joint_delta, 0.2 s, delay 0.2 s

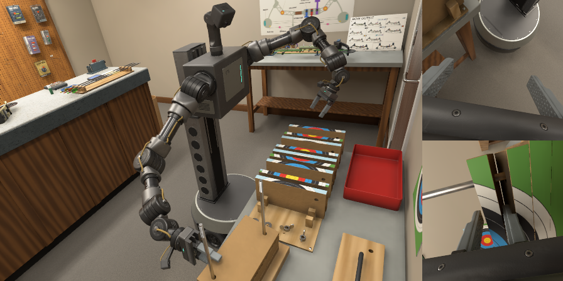R joints 158 125 -147 66 -18 29 -40, 451 -798 115, 99 -9 -7, -7 1 -100, 30. L joints 112 23 -143 88 -38 53 -166, 500 216 125, -44 -30 -85, -57 82 0, 110. Torso joints 642. Base. Camera 761 -1162 785, -51 70 -50, 85 51 -14

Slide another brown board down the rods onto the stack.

R458510534524501503506499 L501501500503500499500500
